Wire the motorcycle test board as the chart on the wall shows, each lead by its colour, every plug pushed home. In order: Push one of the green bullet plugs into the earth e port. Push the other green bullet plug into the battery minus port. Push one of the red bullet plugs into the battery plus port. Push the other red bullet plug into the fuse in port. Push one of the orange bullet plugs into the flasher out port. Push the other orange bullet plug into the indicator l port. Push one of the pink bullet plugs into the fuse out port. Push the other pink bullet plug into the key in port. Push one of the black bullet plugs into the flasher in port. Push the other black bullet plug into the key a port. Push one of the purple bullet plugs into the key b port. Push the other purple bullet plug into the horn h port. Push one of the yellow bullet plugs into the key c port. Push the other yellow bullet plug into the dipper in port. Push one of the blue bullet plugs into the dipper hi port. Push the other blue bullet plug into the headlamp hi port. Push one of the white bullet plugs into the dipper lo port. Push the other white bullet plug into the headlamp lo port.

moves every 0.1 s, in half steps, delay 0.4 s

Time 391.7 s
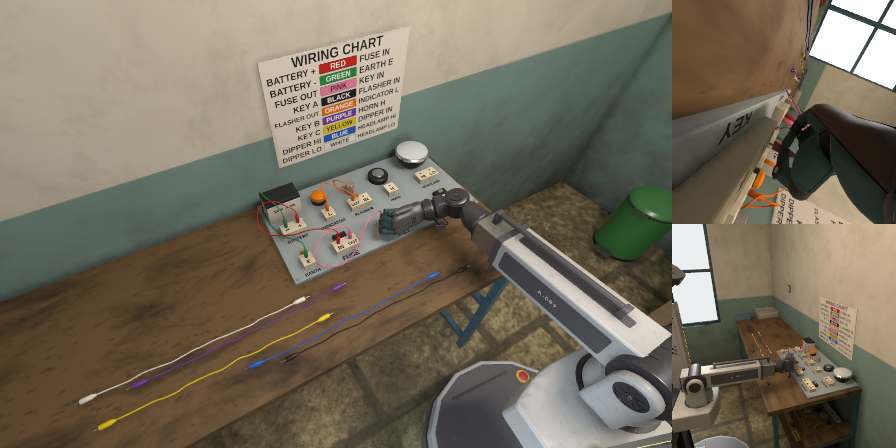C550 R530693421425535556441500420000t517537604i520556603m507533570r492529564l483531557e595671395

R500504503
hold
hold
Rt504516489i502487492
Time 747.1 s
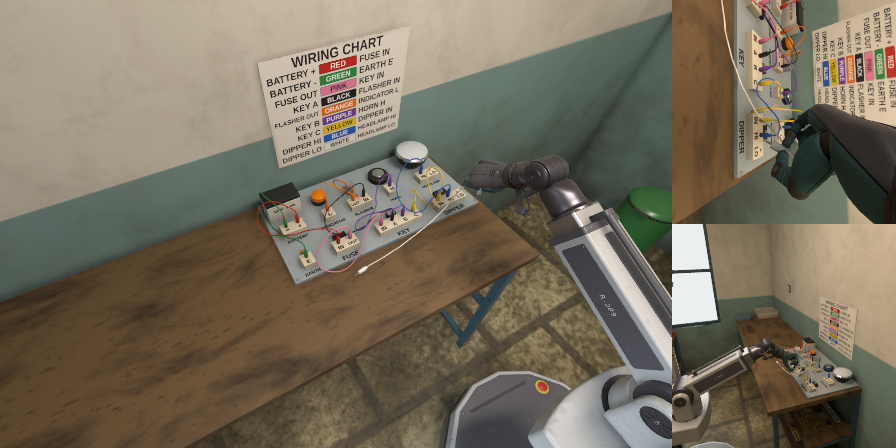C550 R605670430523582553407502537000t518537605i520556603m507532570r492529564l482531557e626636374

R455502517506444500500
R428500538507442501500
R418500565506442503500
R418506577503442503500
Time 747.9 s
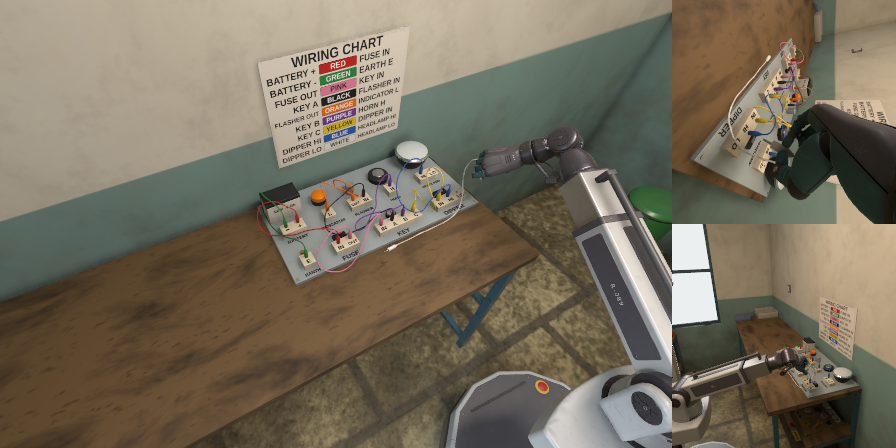C550 R604670448477576561407501464000t518537605i520556603m507532570r492529564l482531557e645637403

R493546507500450503500
R499556501500464503500
R500560503500480503500
R500546500t502511493i501493496
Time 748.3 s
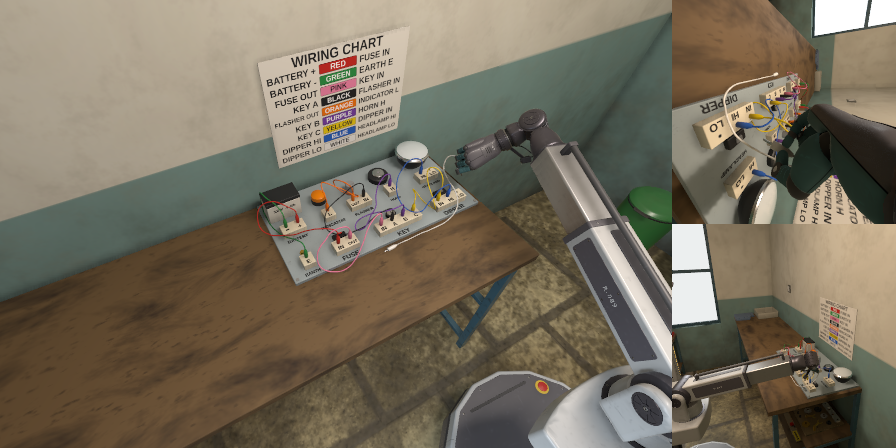C550 R592675458452573548430501429000t518537605i520556603m507532570r492529564l482531557e638640430

R500526500499498499500t501507495i500495498r500500498l501500500
R500514500t501506496i500496499
R501510501i500496498
R501506501r500500499l501500501
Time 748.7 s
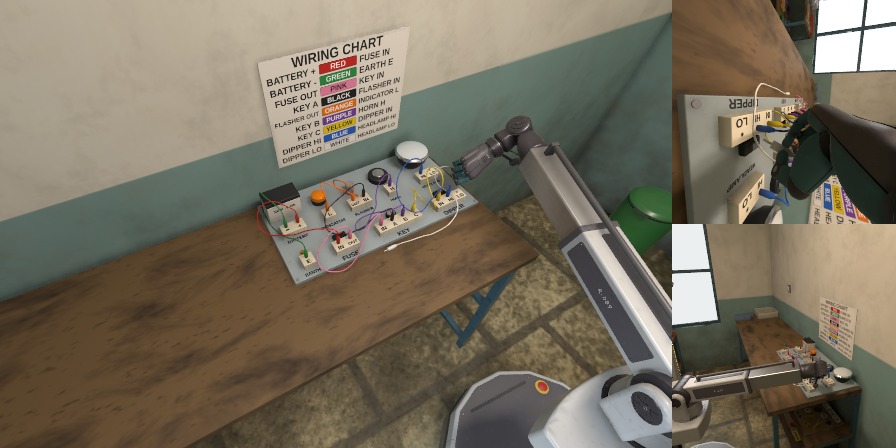C550 R591685458441572537447500415000t518537605i520556603m507532570r492529564l482531557e637651441

hold
hold
hold
hold
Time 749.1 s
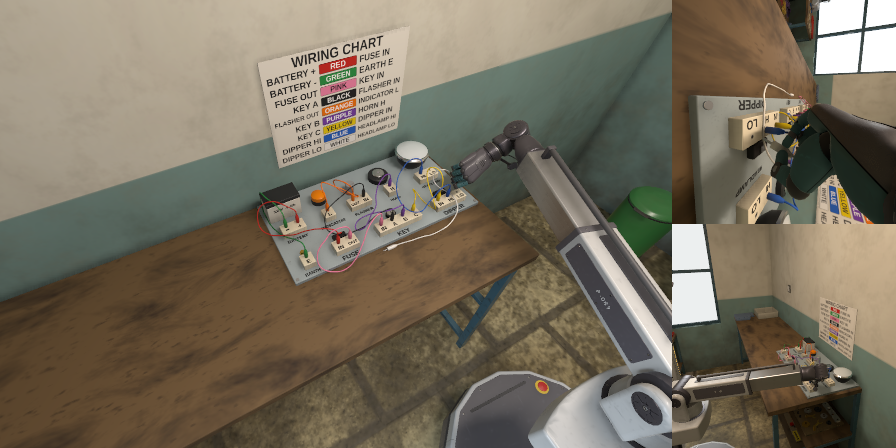C550 R591689458441572536448500414000t519537604i520557604m507532570r492529564l483531556e637654441

hold
R500500500
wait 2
R503510500513500507500
R506518500524500513500
R504516499518500510500
R503510500
hold
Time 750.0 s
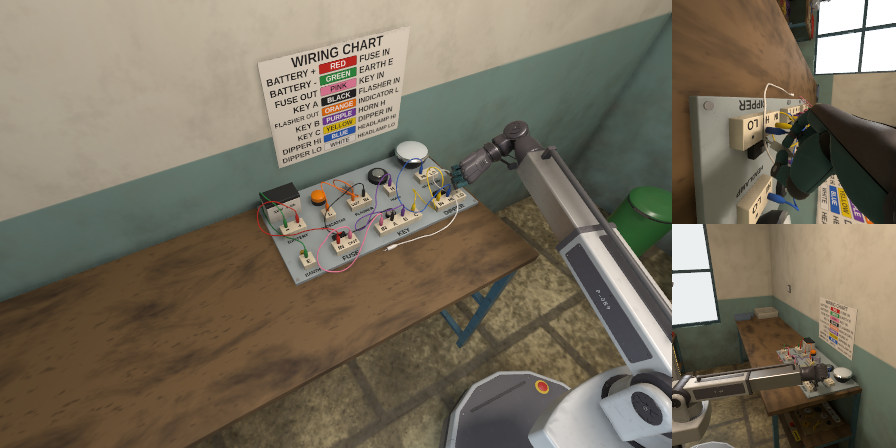C550 R591690458440571537448500415000t519537604i520557604m507532570r492529564l483531556e637655441

R500502500
Rt501507496i501495497m500500501
Rt500506496
hold
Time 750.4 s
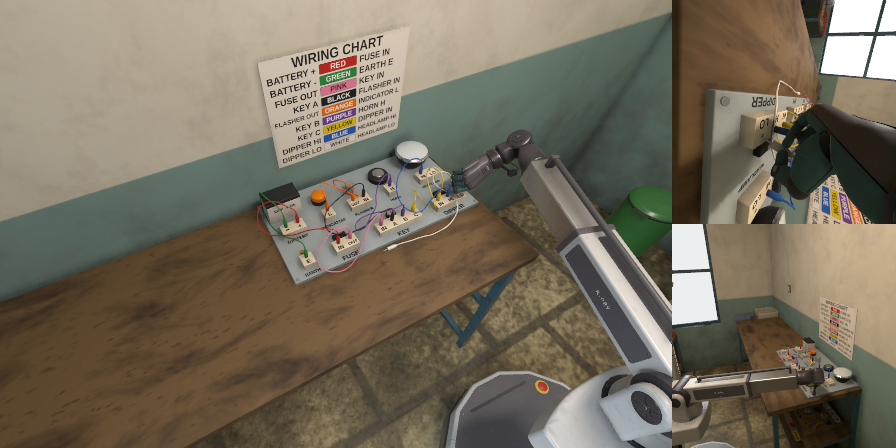C550 R592692458436564544448507415000t519537604i520557604m507532570r492529564l483531556e640659437

Ri500496498
hold
hold
R504498501497500511500t501505497l501500502
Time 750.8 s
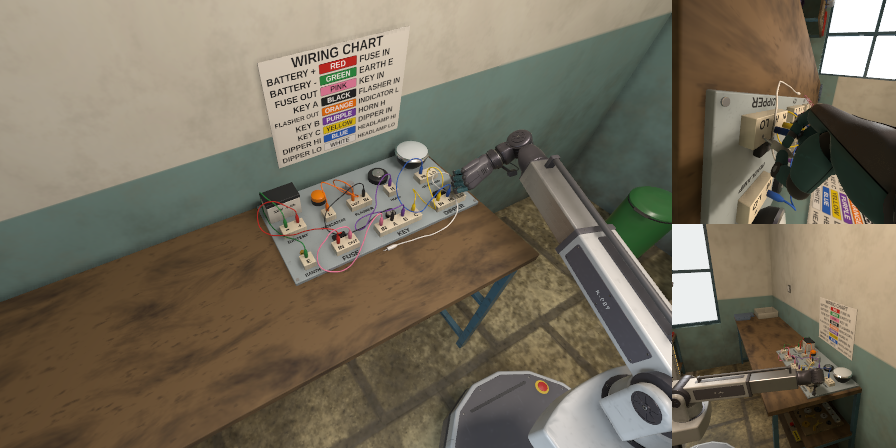C550 R592692458437564544448507415000t519537604i520556603m507532570r492529564l483531556e640659437

R507496501496500521500i501497498m500501502r500501500l501500503
R507498501497500517500m500501503r499501501
R503502500t500504498i500497499m500501504r499501502l501500504
R501504499m500500504r499500502l500500504
R503506500501500501500r500500502l500500504
R506504500507500510500m500500503
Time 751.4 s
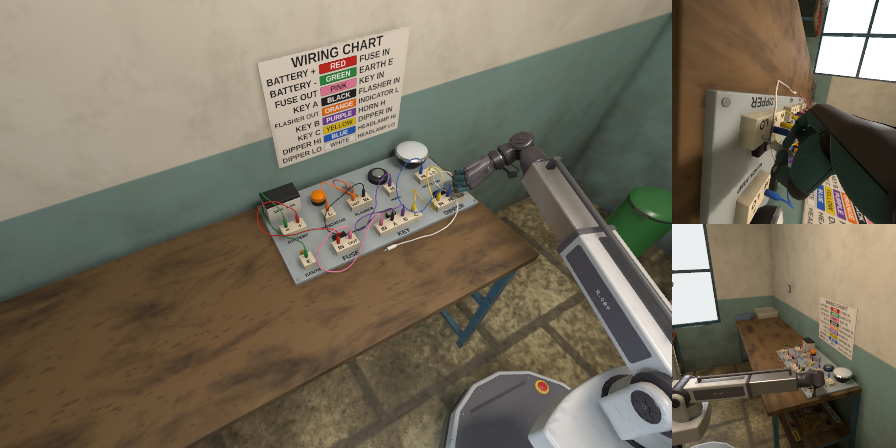C550 R592692458433561543448503415000t519537604i519556603m507532570r492529564l483531557e642661437

R507502496513500521500i501497498
R508500494514500525500l501501502
R508502497514500523500
R508502497510500513500m500500499l501500501
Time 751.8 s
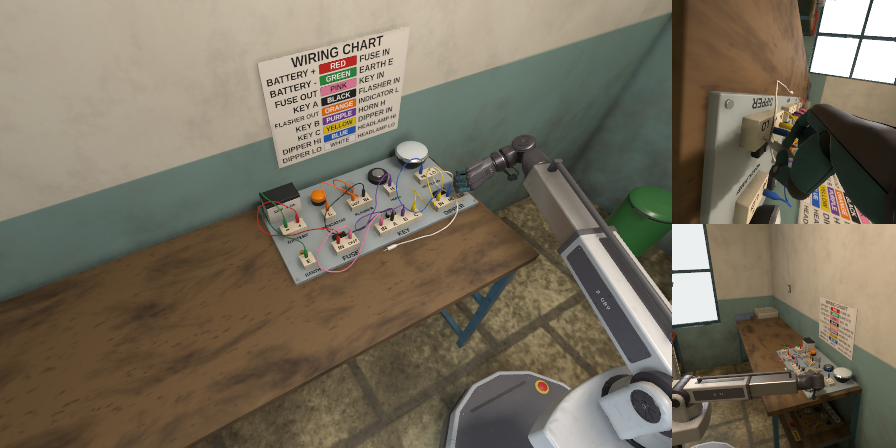C550 R593692458430557543448500415000t518537604i519557604m507533575r492529568l483531561e644663437

R508500497t500505497i500496498m500500498r500500497l501500499
R507500496t501506497m500500497r500500496l501500498
R507500496t501505497m500500497l501500498
Rt500504498i500498499m500500499l501500500
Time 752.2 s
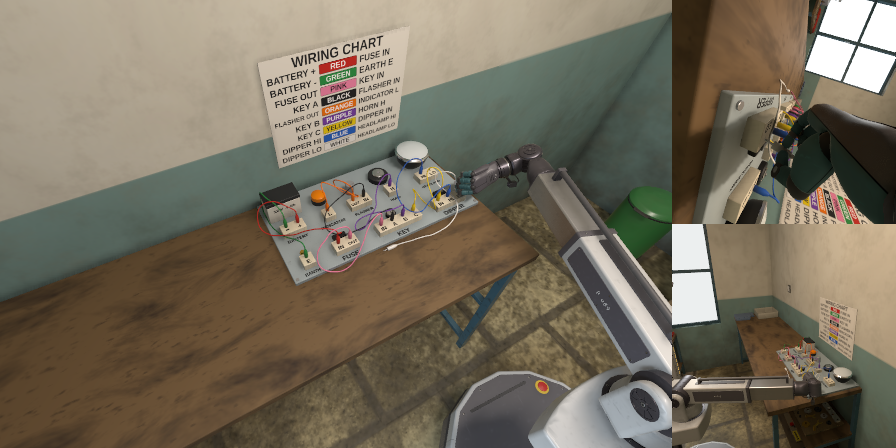C550 R594692457422541548448500415000t518537604i520556603m507533577r492530569l483531562e649669433

Rm500500501r499500500l501500502
Rm500500503r499500502l500500503
Rl500500503
Rt501505497i501497498m500501502
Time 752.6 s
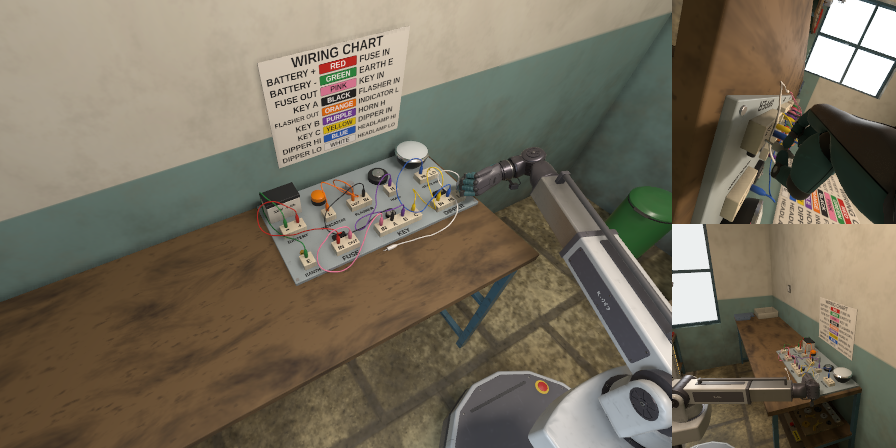C550 R596691456422539548448500415000t518537605i519556603m507533574r492530567l483531560e650670431

R503502497506500500500t501506496i501495497m500500499r500500498l501500500
R506502494510500501500t501507496m500500496r500500496l501500498
Rm500499496l501500497
R503500500503500500500m500499496r500500496l501500497
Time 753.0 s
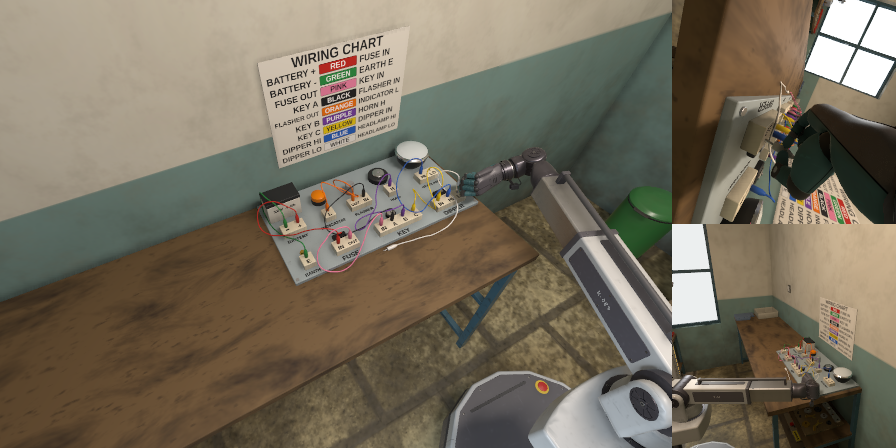C550 R596691456422539548448500415000t518537605i519557603m507533576r492530569l483531561e651670431

hold
Rm500500497r500500497
R500502503
hold
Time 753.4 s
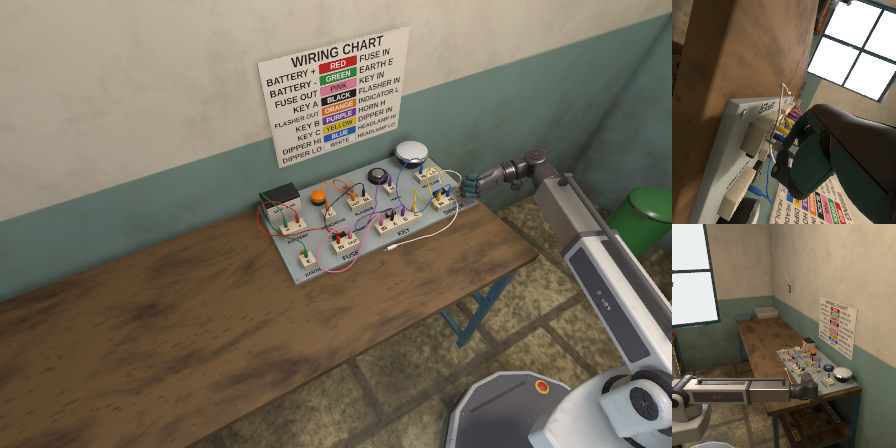C550 R596691455421536550448504415000t518537604i519556603m507533574r492529567l482530560e651670429

R499502501
R497504500t501508495i501494497l501501500
Rt501509494i502493496
R500504500t501510493i502492495
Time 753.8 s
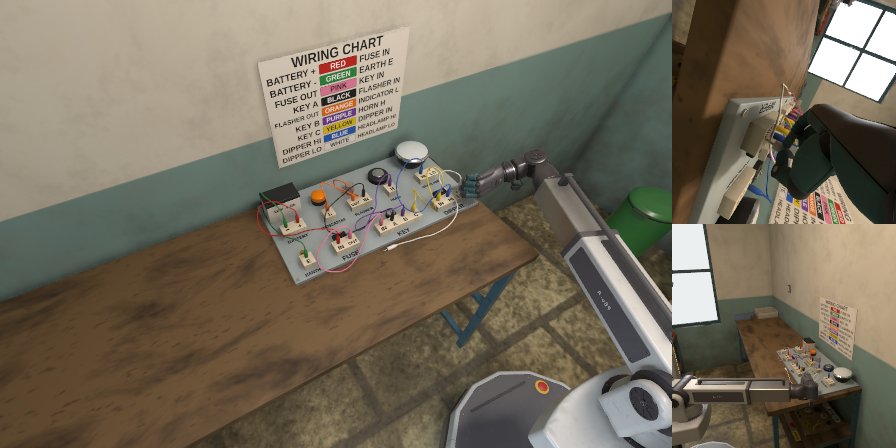C550 R597691455421536550448505415000t518537604i519556603m507533570r492529564l482530558e651670430

Rt502512493i502491494
R501504501t502513492i501489493
hold
R500502503t502512492i499490494l501500500
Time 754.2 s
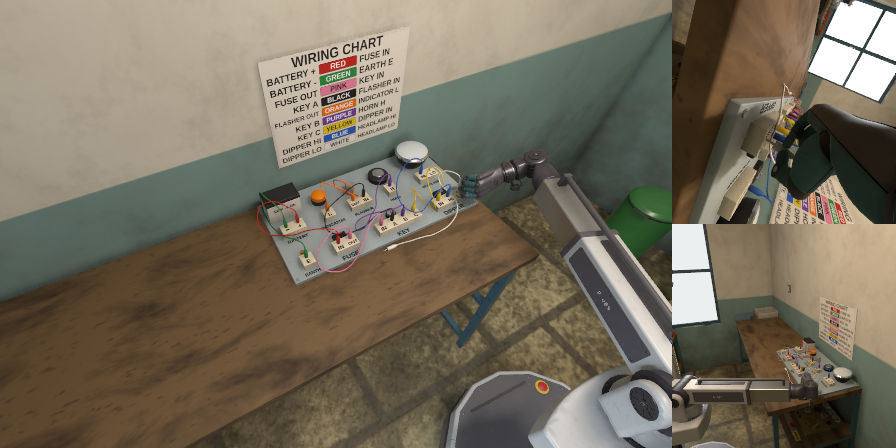C550 R596692455421536550448505415000t518537604i520556603m507533570r492529564l483531557e651670429

Rt502514491
R499504501
hold
hold
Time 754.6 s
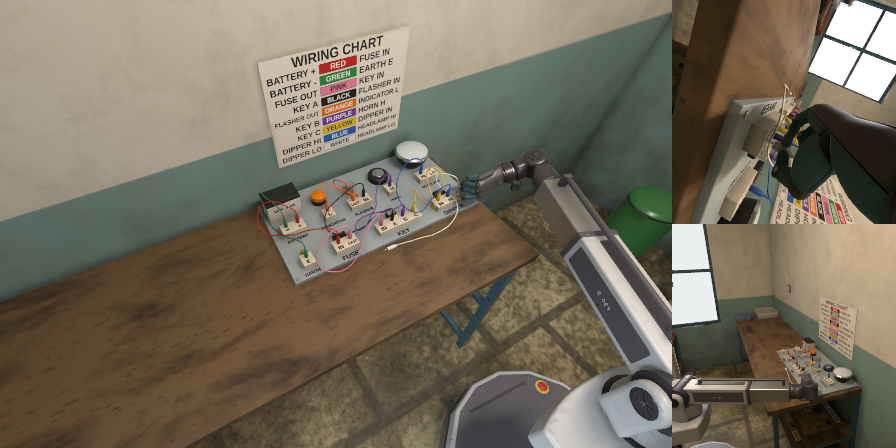C550 R597692455421536550448505415000t518537605i520556603m507533570r492529564l483531557e651671429

R501504501
hold
hold
R499504501
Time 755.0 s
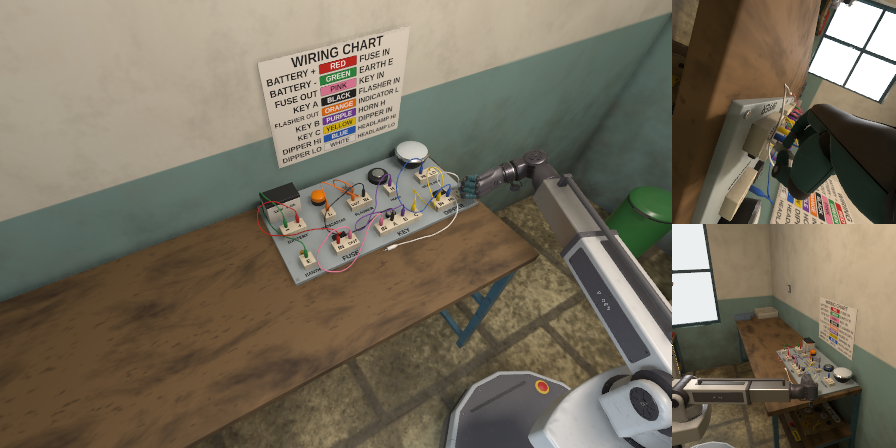C550 R596692455421536550448505415000t518538605i519556603m507533570r492529564l483531557e651671429

hold
hold
hold
hold
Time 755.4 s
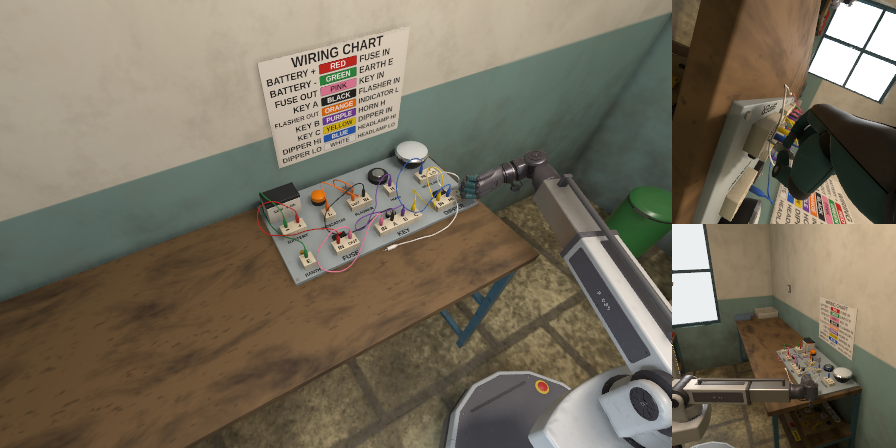C550 R597692455421536550448505415000t518538605i519556603m507533570r492529564l483531557e651671429

hold
R500502503499500499500
R497494503496500493500
R494488506491502486500
R490488507486502477500t503512492i502491494
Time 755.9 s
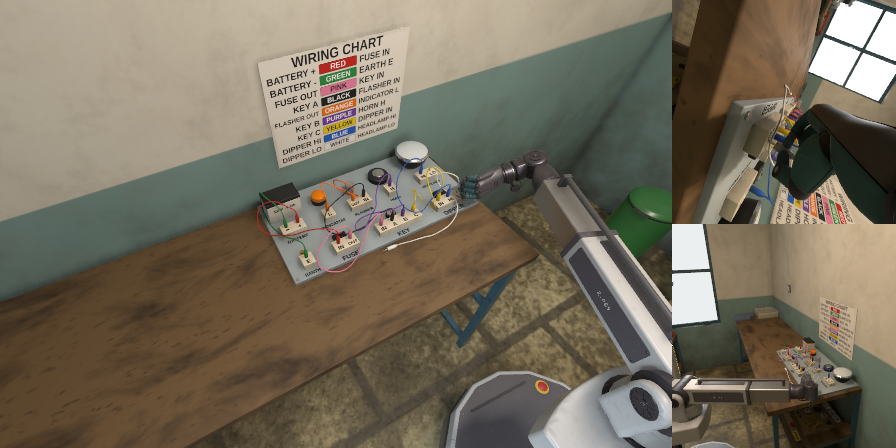C550 R597693455421536550448505415000t517538605i519556603m507533570r492529564l483531557e651671429

R487492507482502470500t502508495i501494497
R489496509482500470500t501507496i501496498
R493496507486500475500
R494498503490500484500t501507495
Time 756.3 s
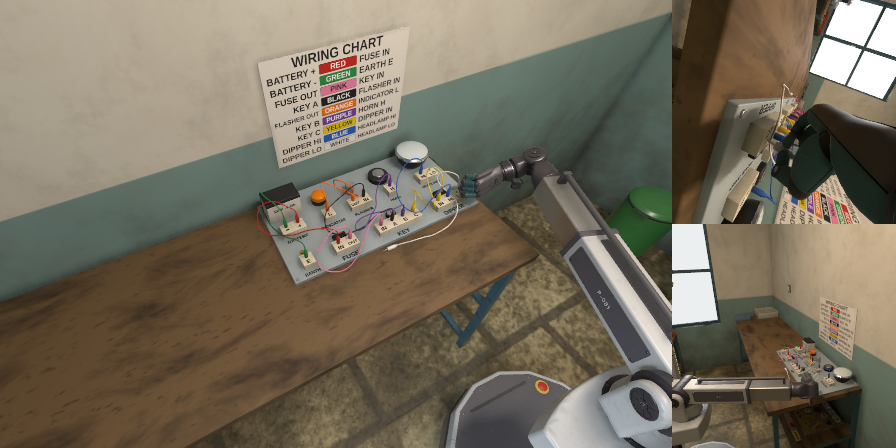C550 R596692455423540549448505415000t518538605i519556603m507533570r492529564l483531557e650668430

R496500501
R499500501499500499500
hold
hold
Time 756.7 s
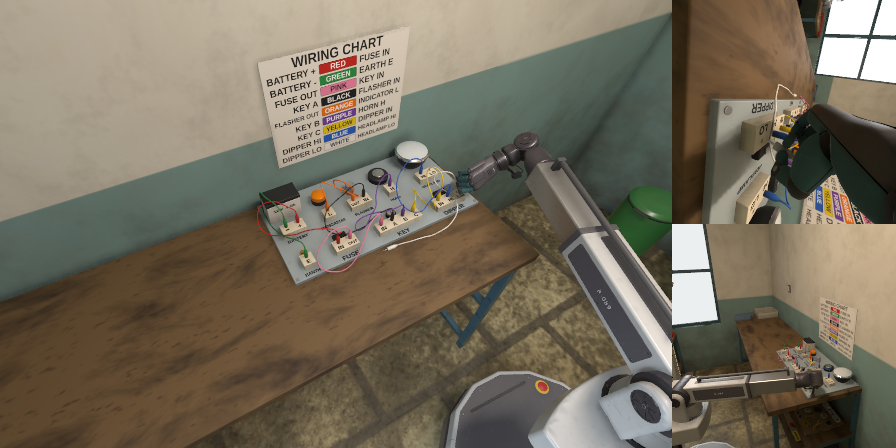C550 R594691456435562543448505415000t519538605i519556603m507533570r492529564l483531557e643659435

hold
hold
hold
R499504504503500508500
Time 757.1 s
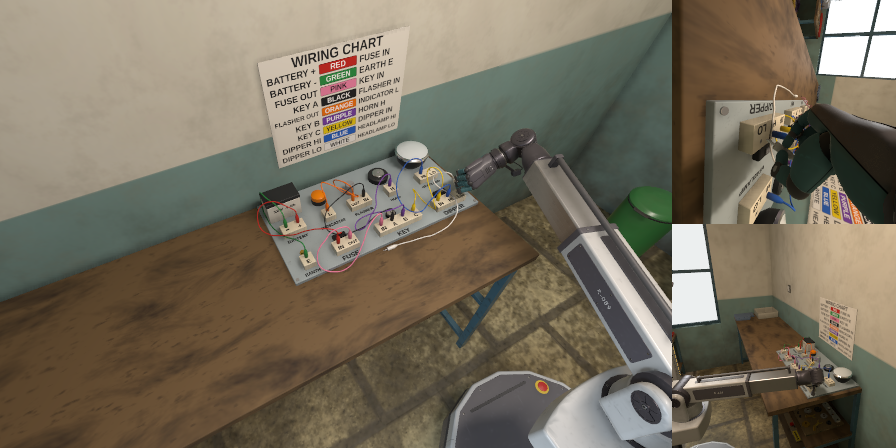C550 R594691456437565542448504415000t519537604i520556603m507533570r492529564l483531557e642658436

R496506507507500516500
R493506507507500518500
R494506506507500518500
R496508504506500511500
R499508501
R500506500
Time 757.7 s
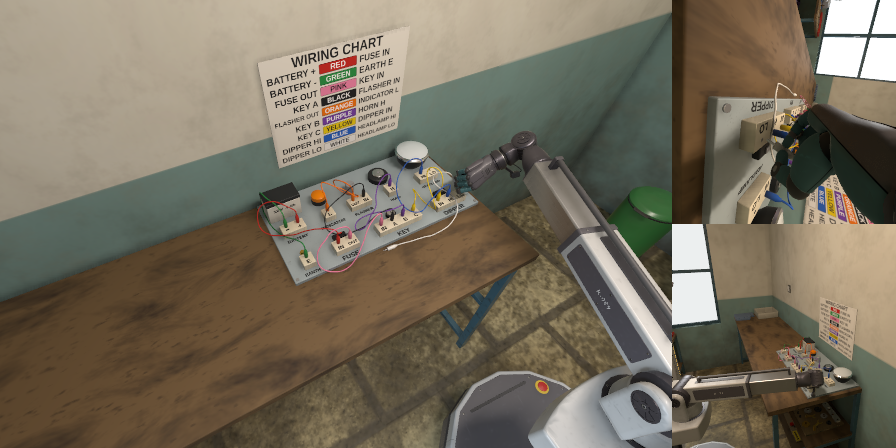C550 R593692457433560544448504415000t519537604i520556603m507533570r492529564l483531557e643660436

hold
hold
hold
hold
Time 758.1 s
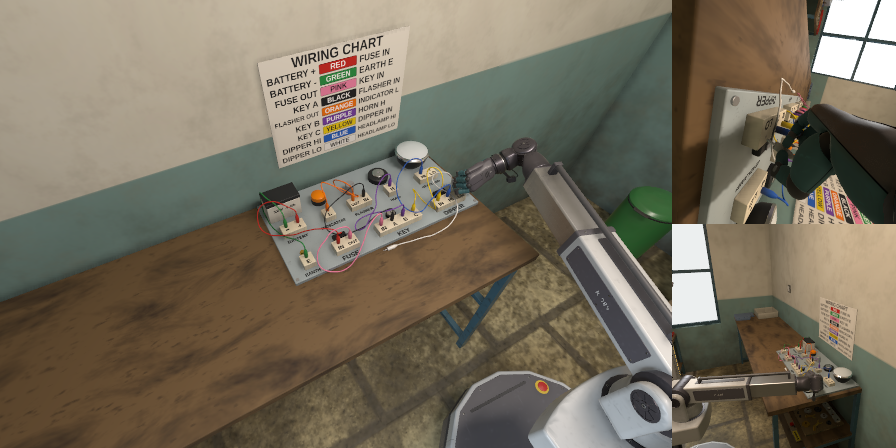C550 R592693458428553546448502415000t519537604i520556603m507533570r492529564l483531557e644665435

R499494501t500506496
R500484500t500505497i500497498m500500501l501500501
R506472497499504499500m500500502r499500500l501500502
R511464491496512496500t500504497m500500504r499500501l501500503
R521464479491526489500i500497499m500500504r499500502l501500504
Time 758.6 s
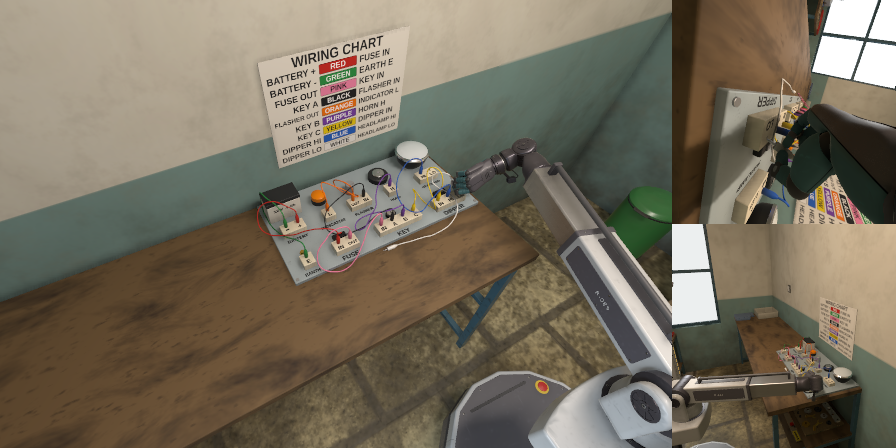C550 R592693458429553546448503415000t519537604i520556603m507533570r492529564l483531557e644665435

R528468469486538483500m499501504r500500502l501500504
R530476462483546480500t500504498m499501503r500500502l501500504
R527484459480550480500m500501503r500500502
R523496460477550483500l501501503
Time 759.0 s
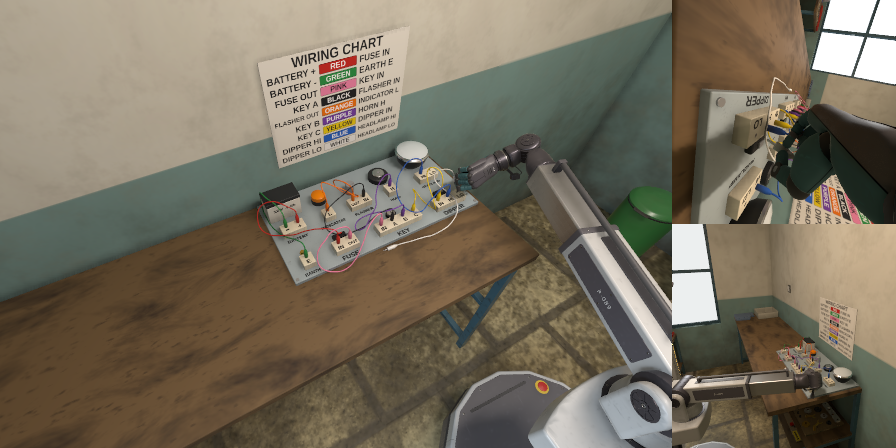C550 R594688457431555548444502417000t519537604i519557603m507532572r492529565l483531558e645660433

R518502462476550484500
R515504462475550486500t501505497i501497498r500500499l501501501
R515506459472550489500i501496498m500500499r500500497l501500499
R515508462472550492500t501506497m500499497r500500496l501500498
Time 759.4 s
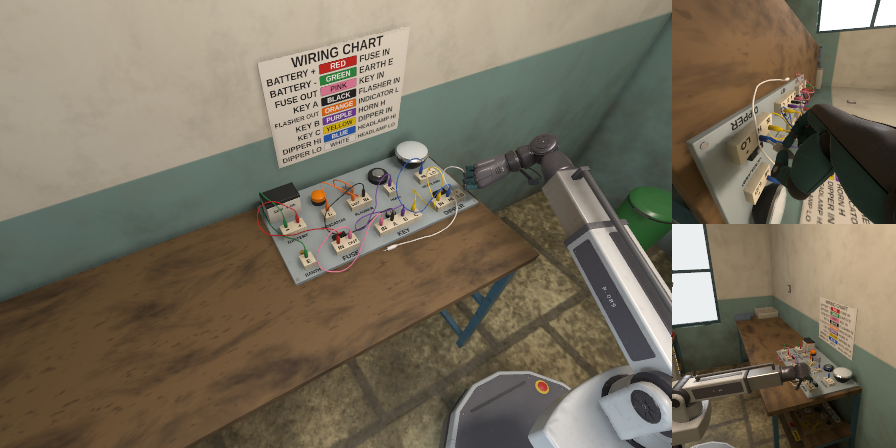C550 R600683451453567557424502435000t518537604i519557604m507533576r492529568l483530561e645650416

R513512465472550494500t500506496m500499496l501500498
R511518469472550497500i500495497m500499496r500500496l501500498
R510524473470550499500m500500496r500500496l501500498
R507530479470550501500
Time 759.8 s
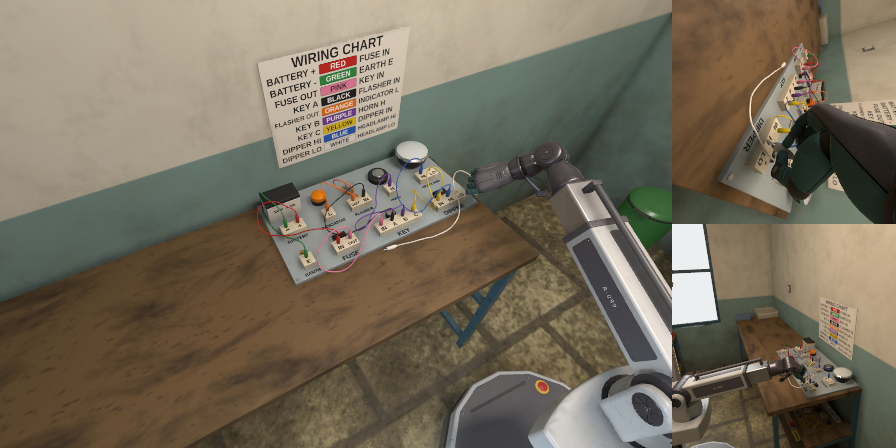C550 R605685441486583554404503471000t519537604i519556603m507534577r492530569l483531562e642647401

R504534482470550504500
R506538483472552509500
R506540483473552510500
R504540484475550511500
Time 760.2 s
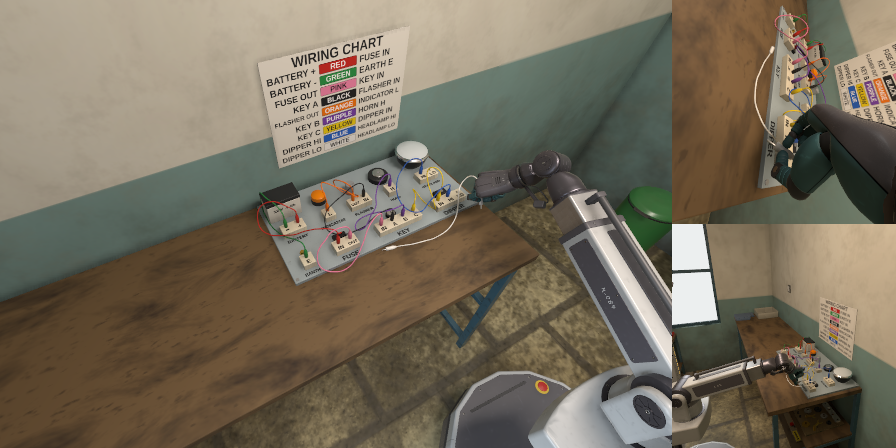C550 R608689433506593536400503508000t518537604i519556603m507533572r492529566l483531559e639647393

R503542486476546513500
R503544489482538513500
R501542496487526510500
R501530499494514506500t501505497i501497498
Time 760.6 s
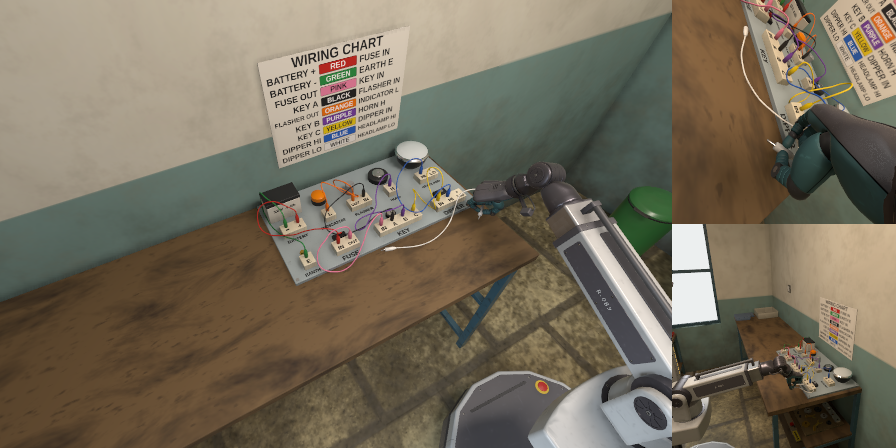C550 R610697428510599512410503544000t518537604i519556603m507533571r493529565l483531558e638652390

R501518501497506503500t500504498i500498499m500500503r499500500l501500502
R501510501499504501500m500500505r499500502l501500504
R500508503m499500505r499500503l501500505
Rm499501504r499500503
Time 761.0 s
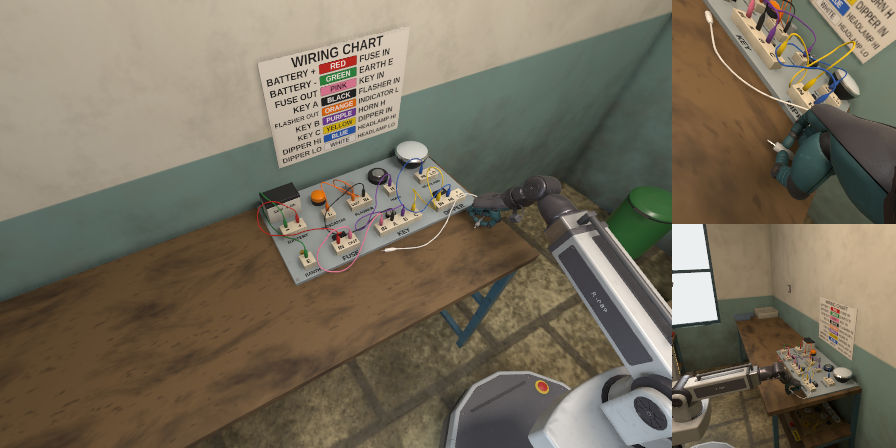C550 R610706425502600496426504567000t518537604i519556603m507533571r493529565l483531558e638659387

hold
hold
hold
hold
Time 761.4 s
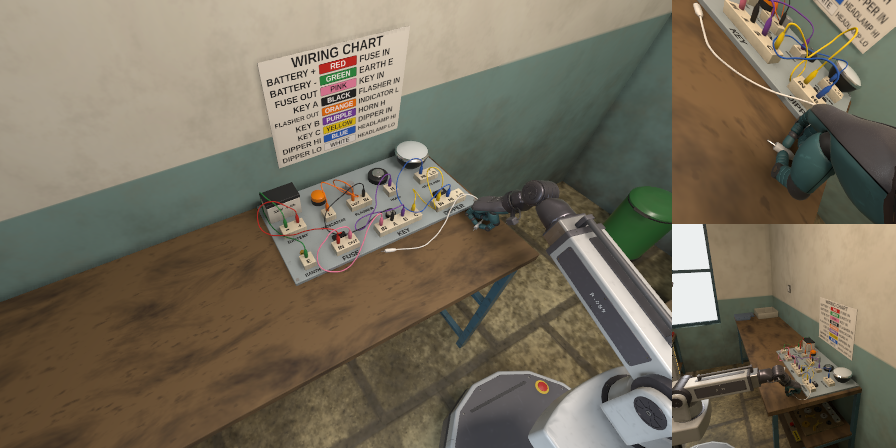C550 R610709425500600495428504570000t518537604i519557603m507533575r492529568l483530560e639662387

hold
hold
Rt500503498i500498499m500500501l500501501
Rt500501500i500499500r500501500l500500501
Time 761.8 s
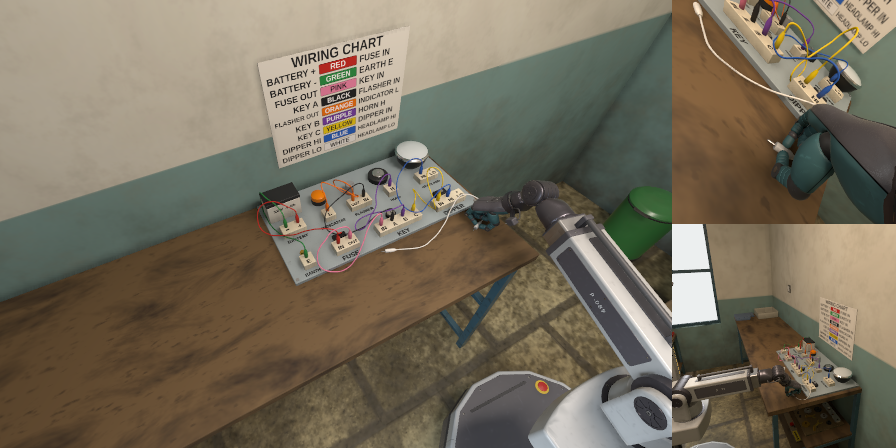C550 R610709425500600495428504570000t518537604i519557603m506534577r492529570l483530562e639662387

Rt500499500i500501500m500500499r501500500l501500500
Rm500500499r500499500l501500500
Rt500499500r500499500
Rt500498500i500502501
Rt500496500i499504501
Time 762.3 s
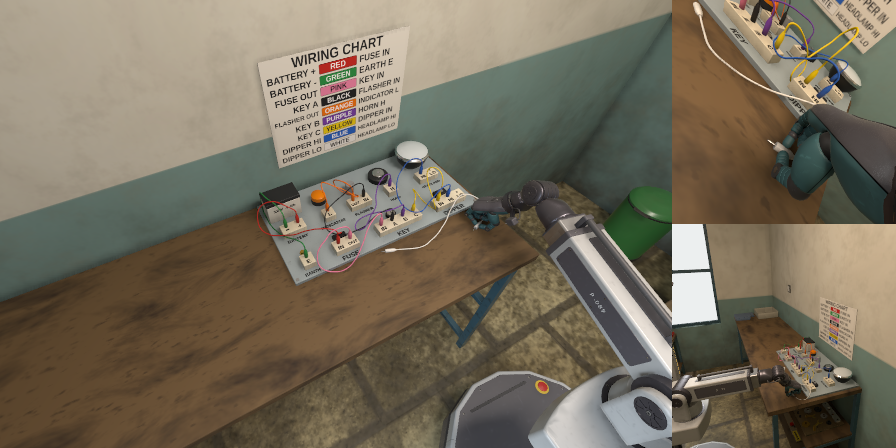C550 R610709425500600495428504570000t518537605i519557603m506533577r492530570l482531563e639662387

Rt500493501i499508502m500501503r500501502l500500502
Rt500495500i499506501r500501503
Rt500499499m500502505r499502505l500500502
R500500500497500503500m500501503r499501503l500501502
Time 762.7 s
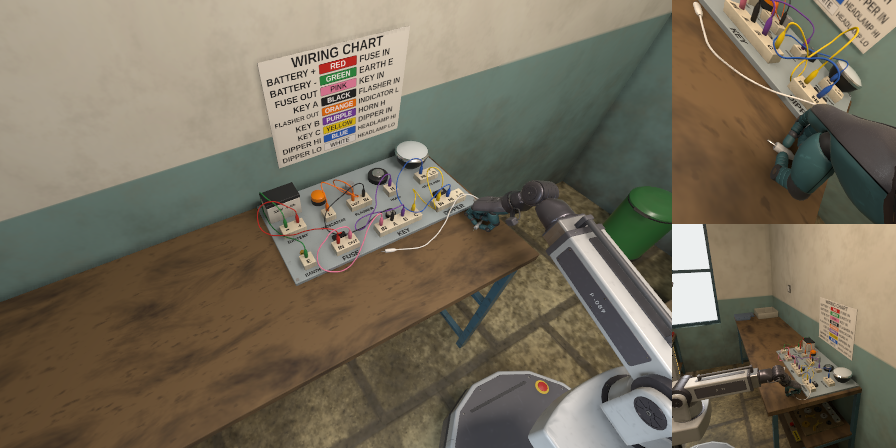C550 R610709425500600495428504570000t518535605i519558604m506534577r492529570l483530562e639662387

R501500501489502509500m500501503r499501504l500502506
R501500504479502516500i500499500m500501503l500502506
R501500504469502523500m500501503l500501504
R501500501465502524500l500501502
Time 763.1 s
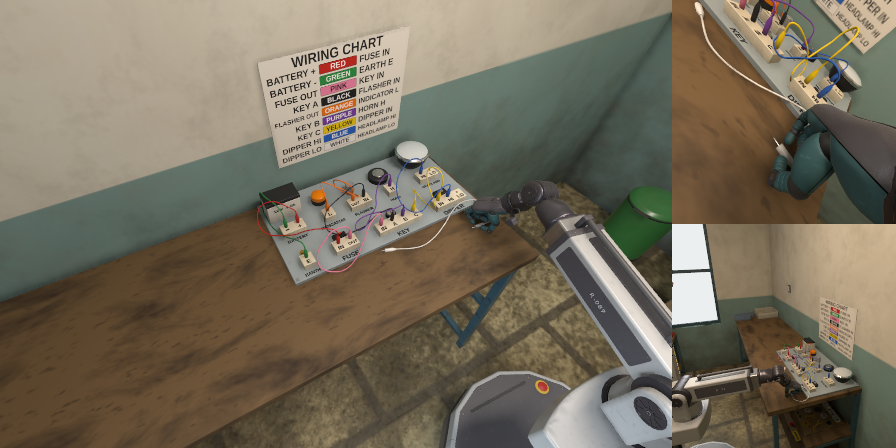C550 R610709425500600495428504570005t518530605i518565605m506535580r492530573l482530564e639662387

R501500501469502523500m500501502
R500500503476502518500m500500502
R501500504486502511500l500500501
hold
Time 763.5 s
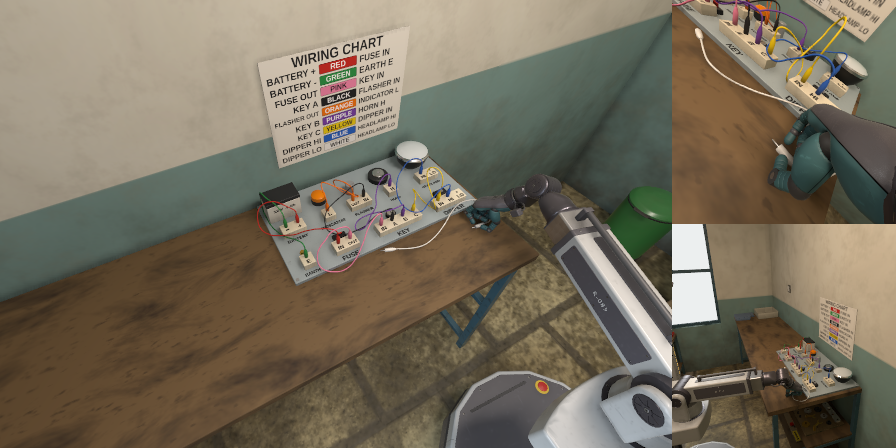C550 R610709424487597478429506570004t518531604i518564605m507536584r491531578l482532569e642663393

R500500500m500500501
R500500500499500499500
hold
hold
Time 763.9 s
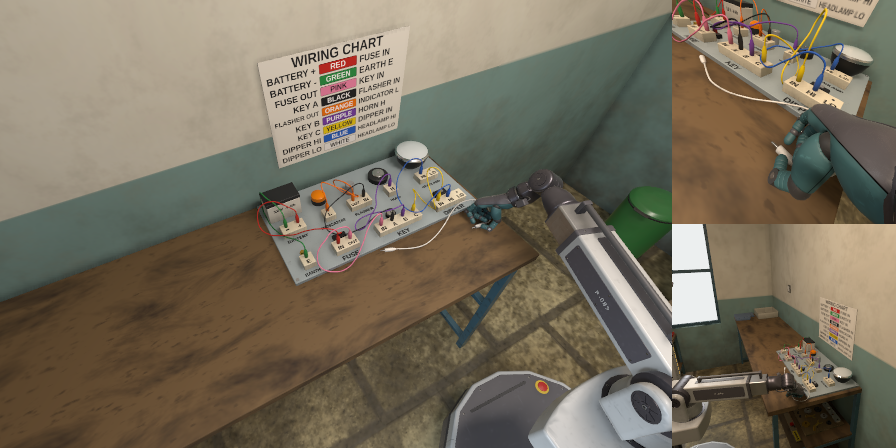C550 R609709424476590465429508570004t518531604i518564605m507536586r491531578l482532570e647665400

R504502501500514500500
R507502501499528501500
R508502503500538503500
R508502503500544503500
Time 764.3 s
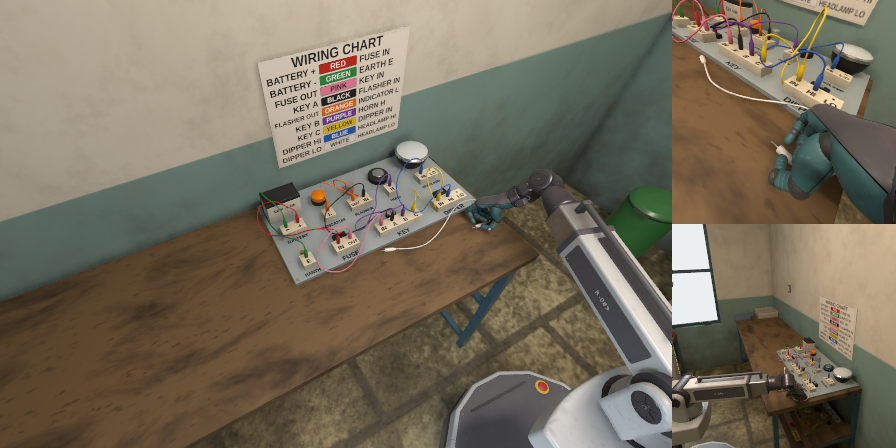C550 R609708424476590464429509570004t518531604i518564605m507536587r491531578l482532570e647665401

R507506501499540501500
R507510501500532500500
R504514501500518500500
R501518499500506500500t500501500i500499500
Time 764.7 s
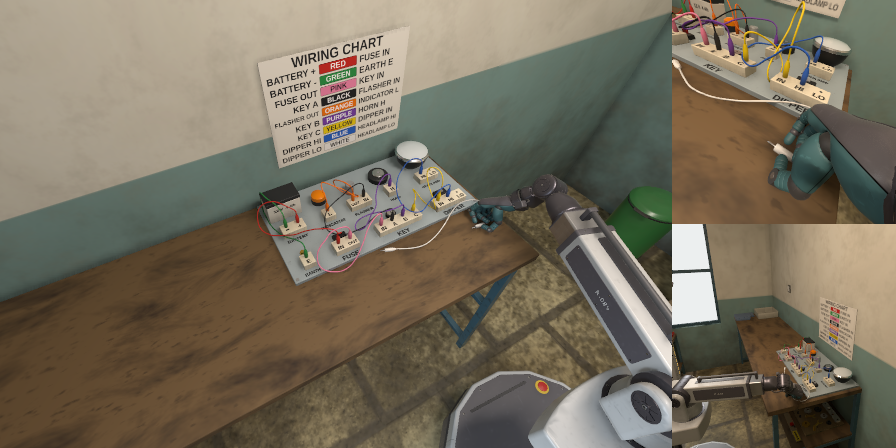C550 R610709424468590470445509583004t518531604i518564605m507536587r491531578l482532570e648665395

R500516500t500505500i500497501
R500514500
R500514500499500499500i500498502
Rt499504501i500498502
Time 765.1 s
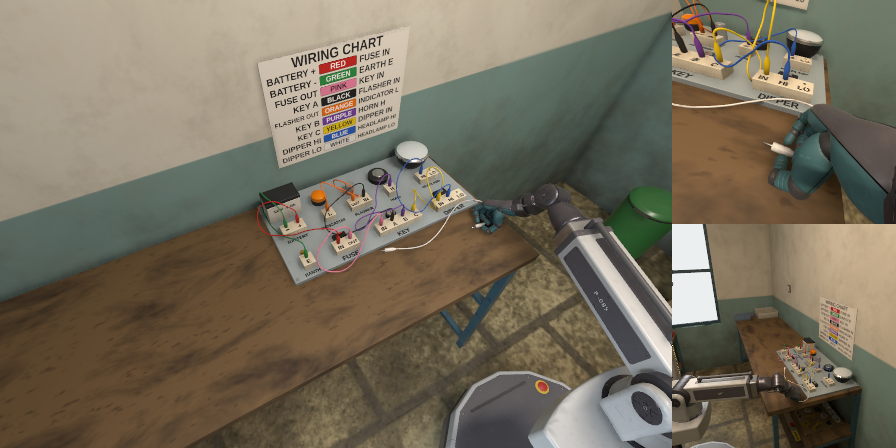C550 R611710425462589476463508592003t518531604i519562602m507536587r491531578l482532570e648667388

Rt498500501i499501503
Rt499502500i500499501m500500498r500499498l501500499
Rt498505499i500497500m500498496r501499496l501499496
Rm500498496l502499496
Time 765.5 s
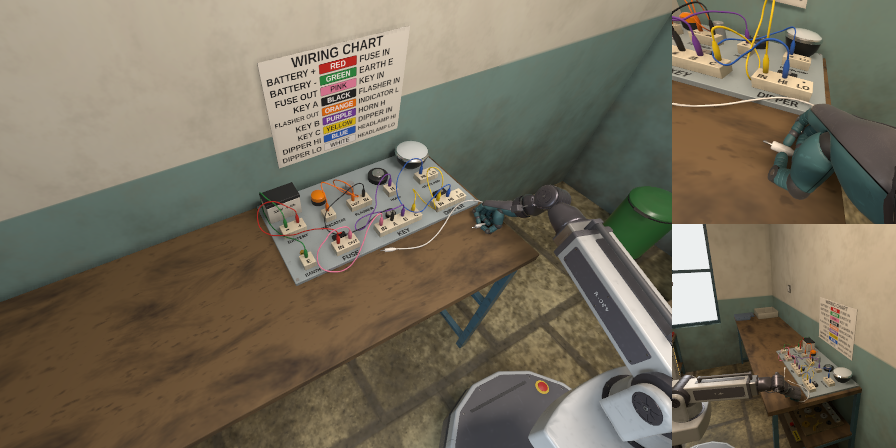C550 R612710425462589477463509593000t519534603i520558602m507536587r491531578l482532570e648667388

Rt498504499m500498496r500499496l502499496
Rm500498496r500499496l502500496
Ri500496500m500498496r500499496l501499496
Rt498504499m500499496r500499496l501499496
